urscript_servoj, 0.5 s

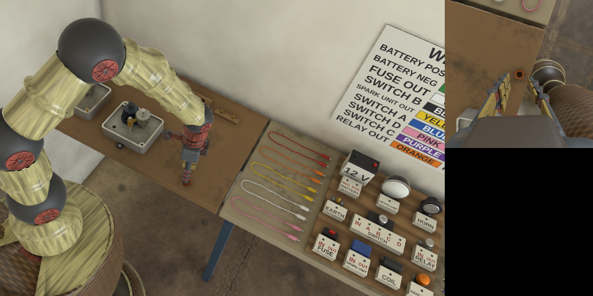R joints 25 -1 39 108 1 33 42, 420 -182 71, 0 1 -100, -93 -37 0, 44. Torso joints 172. Base. Camera -192 -467 1169, 56 18 -81, 50 -85 16
servoj([0.4438, -0.0111, 0.6887, 1.8906, 0.0167, 0.5760, 0.7321])
rq_move(170)
set_torso([0.172])
set_base([0.000, 0.000, 0.0000])

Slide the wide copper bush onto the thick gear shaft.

servoj([0.4504, 0.0074, 0.7052, 1.8856, -0.0015, 0.5410, 0.7384])
